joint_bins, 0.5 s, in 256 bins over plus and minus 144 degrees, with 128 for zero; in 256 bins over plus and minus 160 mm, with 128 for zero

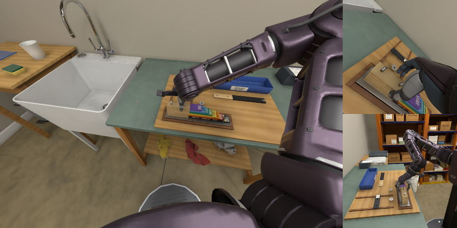R joints 126 36 -128 130 66 -73 116, 453 -121 942, 0 0 -100, 94 -33 0, 45, tips 13 11 104, 20 68 105, 5 68 105, -9 34 55, -18 33 49. Torso joints 591. Base. Camera 126 -15 1305, 61 -11 -79, -18 -98 0

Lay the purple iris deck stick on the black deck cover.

128 128 128 128 128 128 128 127 128 133 128 128 123 128 128 123 128 128 128 128 128 128 128 128 128 128 128
